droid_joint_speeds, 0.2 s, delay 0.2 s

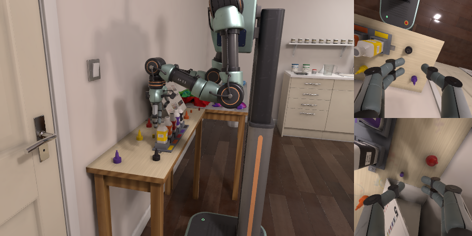R joints 8 2 90 2 -95 -25, 476 -252 110, 6 0 -100, 90 43 5, 33, tips 0 -26 145, 12 25 146, -12 25 146. L joints -14 6 126 6 -112 -74, 328 254 183, 0 0 -100, -22 98 0, 34, tips 0 26 145, 12 -25 146, -12 -25 146. Torso joints 893. Base. Camera -4 1244 513, 23 -93 -28, -97 -24 2

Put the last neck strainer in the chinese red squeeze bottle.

[0.29, 0.01, -0.65, 0.00, 0.40, 0.52, 0.74, 0.000, 0.000, 0.000, 0.000, 0.000, 0.000, 0.000, 0.000, 0.000, -0.01, 0.01, 0.01, 0.01, 0.00, 0.00, 0.73, 0.000, 0.000, 0.000, 0.000, 0.000, 0.000, 0.000, 0.000, 0.000, 0.000, 0.000, 0.000, 0.00]
